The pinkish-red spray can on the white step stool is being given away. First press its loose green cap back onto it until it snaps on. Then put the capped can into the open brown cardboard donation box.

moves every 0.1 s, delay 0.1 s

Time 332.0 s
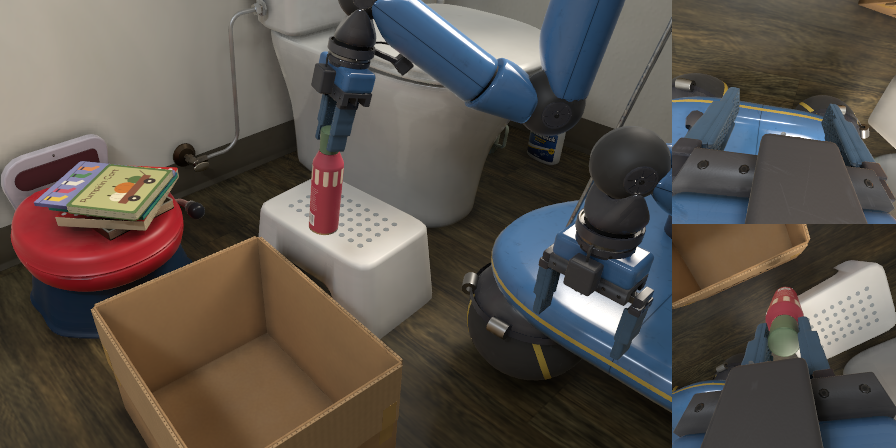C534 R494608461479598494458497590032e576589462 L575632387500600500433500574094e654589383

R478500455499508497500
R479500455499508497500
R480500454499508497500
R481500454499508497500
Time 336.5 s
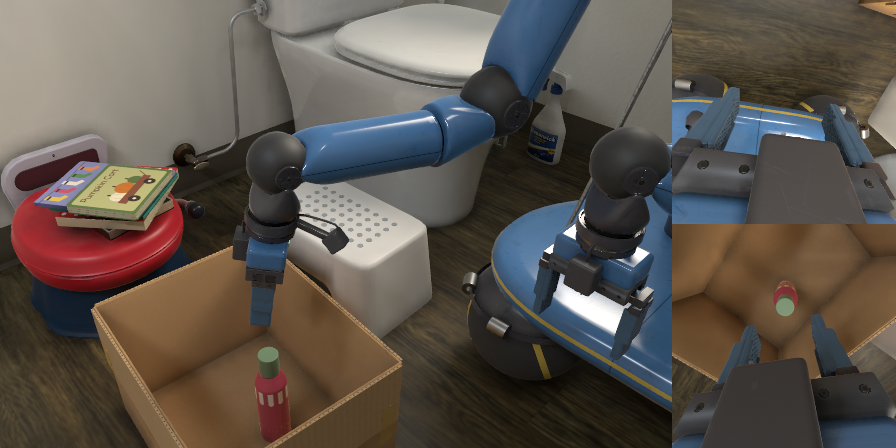C534 R474644411485599500500500600059e555582446 L575632387500600500433500574094e654589383

hold
hold
hold
hold
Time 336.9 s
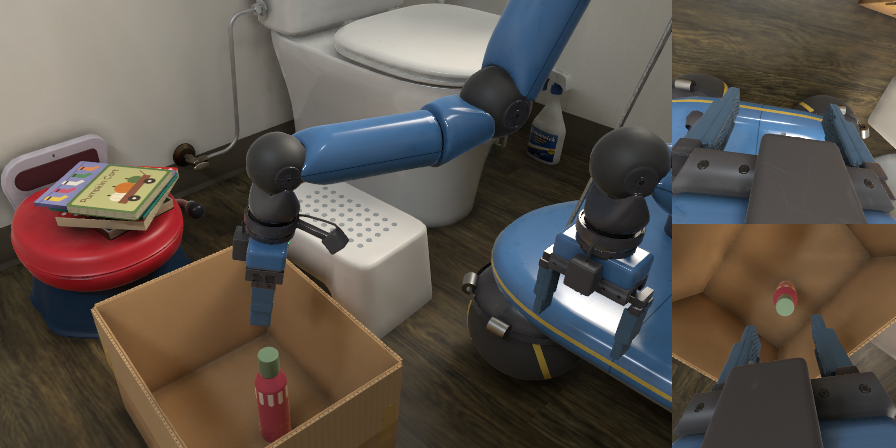C534 R474644411485599500500500600059e554582446 L575632387500600500433500574094e654589383

hold
hold
hold
hold
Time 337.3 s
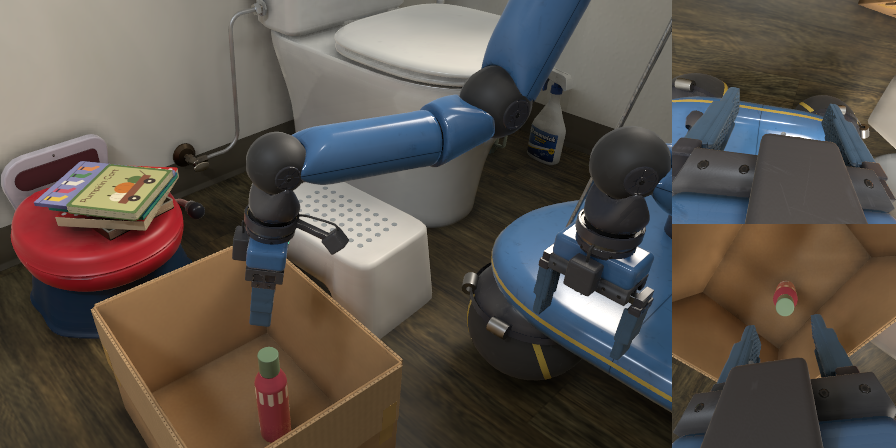C534 R474644411485599500500500600059e554582446 L575632387500600500433500574094e654589383

done
